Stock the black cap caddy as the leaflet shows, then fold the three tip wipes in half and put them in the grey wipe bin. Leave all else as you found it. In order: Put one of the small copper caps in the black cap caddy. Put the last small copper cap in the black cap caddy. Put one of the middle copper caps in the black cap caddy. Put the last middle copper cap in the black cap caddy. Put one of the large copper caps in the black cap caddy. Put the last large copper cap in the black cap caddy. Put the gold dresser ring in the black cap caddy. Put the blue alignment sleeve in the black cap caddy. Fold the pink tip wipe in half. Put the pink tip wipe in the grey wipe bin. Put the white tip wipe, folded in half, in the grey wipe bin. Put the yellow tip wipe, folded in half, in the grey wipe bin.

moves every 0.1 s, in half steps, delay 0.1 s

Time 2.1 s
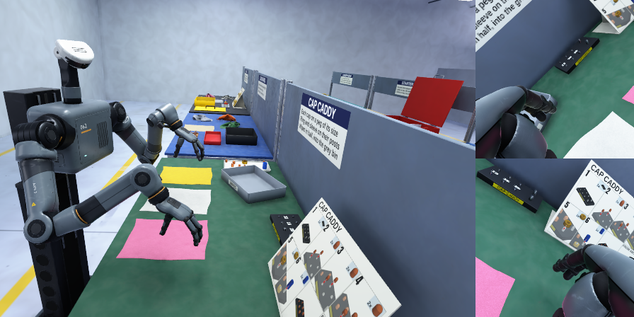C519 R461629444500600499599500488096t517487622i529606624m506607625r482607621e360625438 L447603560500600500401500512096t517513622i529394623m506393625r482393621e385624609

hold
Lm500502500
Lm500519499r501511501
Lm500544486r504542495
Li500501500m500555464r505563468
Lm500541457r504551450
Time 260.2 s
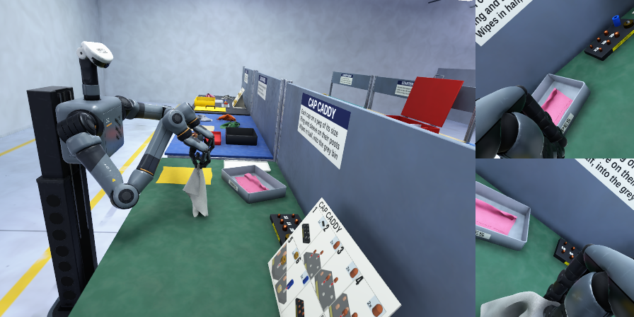C519 R464605535500600500600500501000t516535622i524548624m506554621r486543557e400622488 L464604584500600500400500499000t514460624i524451624m506447624r487460565e397576664

Lt502497499i500498500r500500499
Li500498500r500500498
Li500498500m500501500
Lt502497499i500498500
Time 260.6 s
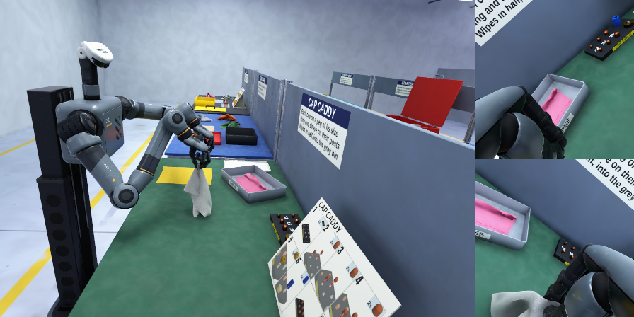C519 R464605535500600500600500501000t516535622i524548624m506554621r486543557e400622488 L464604584500600500400500499000t514460623i524451624m506447624r487460564e397576664

Lr500499499
Li500497500m500501499
Li500497500
Li500497500r500500499
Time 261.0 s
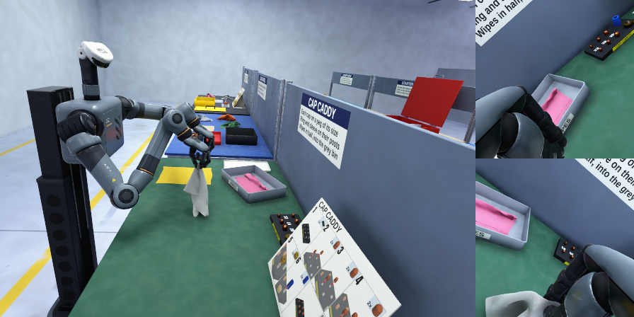C519 R464605535500600500600500501000t516535622i524548624m506554621r486543557e400622488 L464604584500600500400500499000t514460623i524451624m506447624r487459562e397576664

Li500497500
Li500497500
Lt501498499i500497500
Li500497500
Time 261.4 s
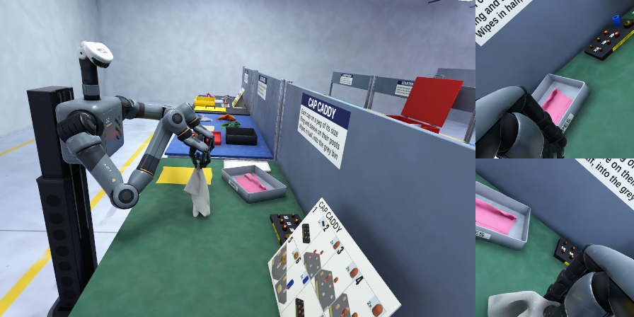C519 R464605535500600500600500501000t516535622i524548624m506554621r486543557e400622488 L464604584500600500400500499000t514460623i524451624m506448624r487459561e397576664

Li500497500
Li500497500
Li500497500
Li500496500
R499500496 L497500497t501508501i501487502m500491502r500500501
R499500490 L496502493t499528502i503465504m500472503r500501504
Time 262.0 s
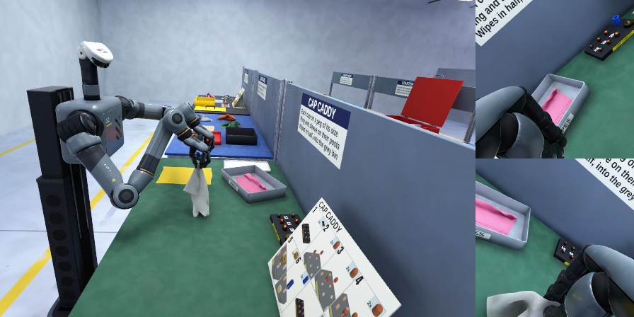C519 R464605535500600500600500501000t516535622i524548624m506554621r486543557e400622488 L464604584500600500400500499000t514460623i524451624m506448624r487459561e397576664

R499502479 L493502487t498540501i504453502m500461502r500501505
R498506467500498500500 L490504482t501537499m500471500r500501504
R497508460 L489506475m500480497
R497510455 L487508470t503509499i501489497m500491498r500500501
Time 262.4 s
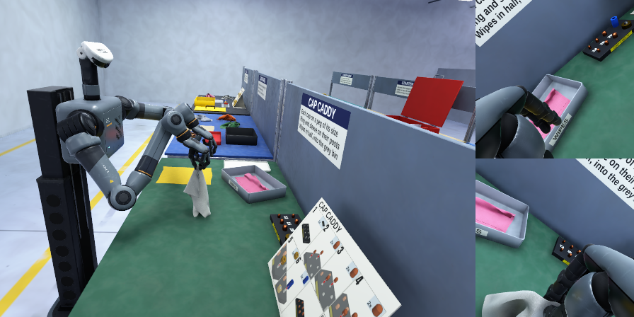C519 R464605531500600500600500501000t516535622i524548624m506554621r486543557e398623485 L463605582500600500400500499069t513496625i527410628m506412627r487460566e398577663

R497512455 L487508470500498500500i501492498
R497516455 L487510470i501494498
R496516456 L489510472m500499500
R497516458 L490510470t501499500i500499499
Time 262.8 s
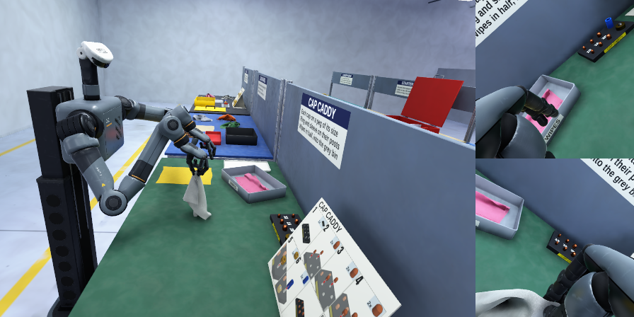C519 R463608521500600500600500502000t516535622i524548624m506554621r486543557e392625480 L460607576500600500400500498087t516505624i528400626m506403625r487460567e402580659

R497518458 L491510472i500503500
R496520459 L491510472
R496522459 L490512470e517504477
R496524459499498499500 L491512472501498501500e518502479
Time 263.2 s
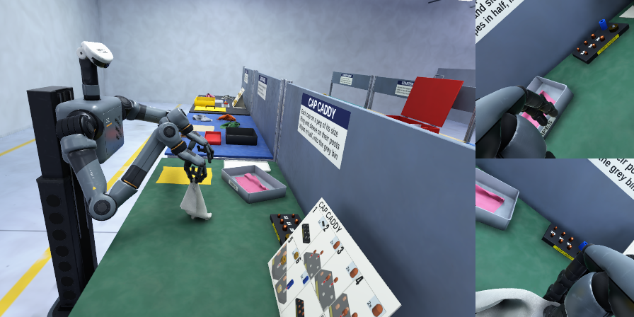C519 R462612512500600500600500502000t516535622i524548624m506554621r486543557e385627475 L458609569500600500400500498086t517504624i528402625m506402625r487460567e405582654

R494526460 L494512472
R496528462 L493512470
R496530465 L493512470
R496530465 L493514473
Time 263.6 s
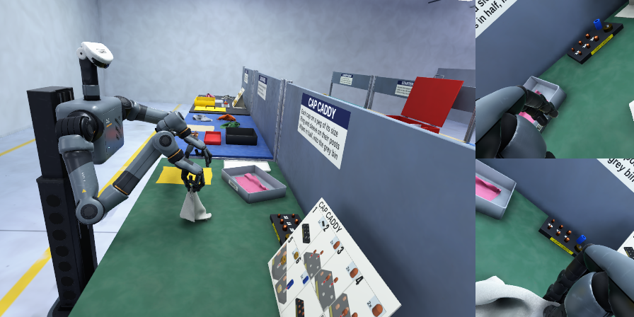C519 R461618503501600500600499503000t516535622i524548624m506554621r486543557e377628471 L457612562500600500400500497086t517504624i528402625m506402625r487460567e409583649

R496528467500500500500 L494514475
R497524475 L494512477499498499500
R497518483 L496508484
R499512490 L500504492
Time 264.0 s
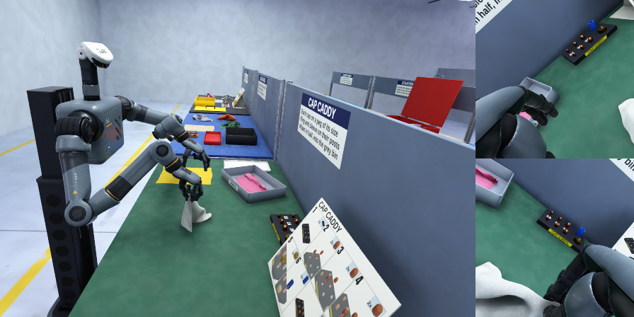C519 R461624496501600500600499503000t516535622i524548624m506554621r486543557e369629468 L455615557500600500400500497086t517504624i528402625m506402625r487460567e411585644

R499506496 L500502497
hold
hold
R500498500
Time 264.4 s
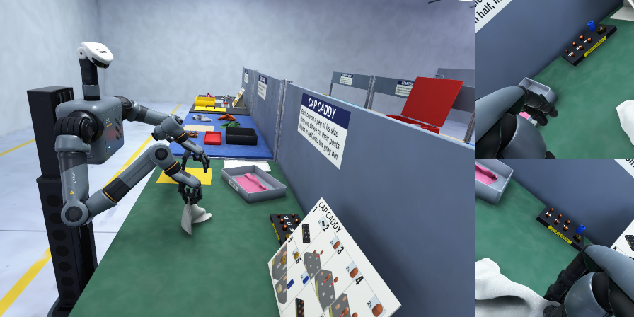C519 R460626494500600500600500503000t516535622i524548624m506554621r486543557e367629468 L455616556500600500400500496086t517504624i528402625m506402625r487460567e412586643

hold
hold
hold
hold
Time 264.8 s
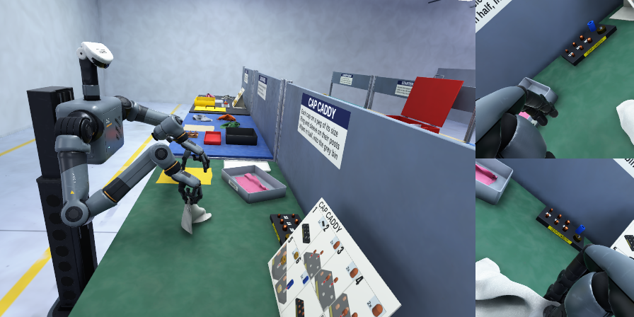C519 R460626494501600500600500503000t516535622i524548624m506554621r486543557e368629468 L455616556500600500400500496086t517504624i528402625m506402625r487460567e412586643

hold
hold
hold
hold
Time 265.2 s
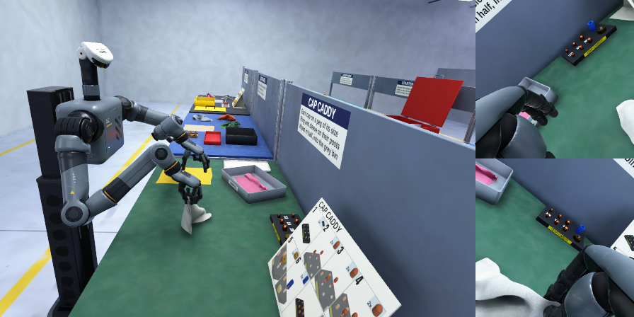C519 R460626494501600500600499503000t516535622i524548624m506554621r486543557e368629468 L455616556500600500400500496086t517504624i528402625m506402625r487460567e412586643

hold
R500494503
R501488504
R504478507
R507468510
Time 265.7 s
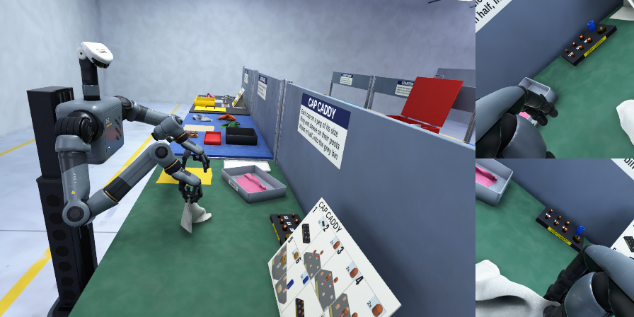C519 R461624495500600500600500503000t516535622i524548624m506554621r486543557e369629468 L455616556500600500400500496086t517504624i528402625m506402625r487460567e412586643

R510458513
R511454514
R511452514501500501500
R513452513
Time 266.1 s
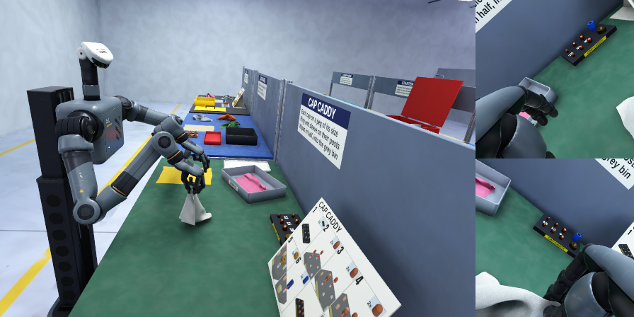C519 R463615498500600500600500503000t516535622i524548624m506554621r486543557e377628469 L455616556500600500400500496086t517504624i528402625m506402625r487460567e412586643

R514452514
R514452514
R516452513
R516454513
